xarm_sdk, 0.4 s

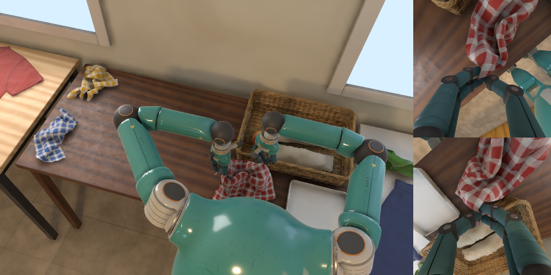R 407 17 941, 5 0 -100, 46 89 2, 0, tips 0 -9 146, 12 4 147, -12 5 147. L 323 158 940, 5 0 -100, -75 -66 -3, 0, tips 0 6 146, 12 -6 147, -12 -5 147. Base. Camera -325 37 2050, 56 15 -81, 28 -96 2
right.set_servo_cartesian([407.3, 16.7, 940.6, 178.6, 2.3, 152.4])
right.set_gripper_position(0)
right.move_thumb(0.0, -8.5, 145.7)
right.move_index(11.5, 4.5, 146.5)
right.move_middle(-11.5, 4.5, 147.3)
left.set_servo_cartesian([323.1, 157.9, 940.3, -178.0, -2.0, -48.4])
left.set_gripper_position(0)
left.move_thumb(0.0, 6.1, 146.2)
left.move_index(11.5, -6.1, 147.2)
left.move_middle(-11.5, -5.5, 147.3)
base.move(0.0, 0.0, 0.0)

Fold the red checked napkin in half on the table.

right.set_servo_cartesian([403.2, -5.8, 980.0, 175.7, 4.2, 136.9])
right.move_thumb(0.0, -1.0, 142.6)
right.move_index(11.5, 0.3, 144.7)
right.move_middle(-11.5, -3.2, 144.0)
left.set_servo_cartesian([349.0, 169.2, 981.6, -174.4, -2.6, -61.5])
left.move_thumb(0.0, -3.3, 141.9)
left.move_index(11.5, 0.6, 144.2)
left.move_middle(-11.5, 1.0, 144.7)
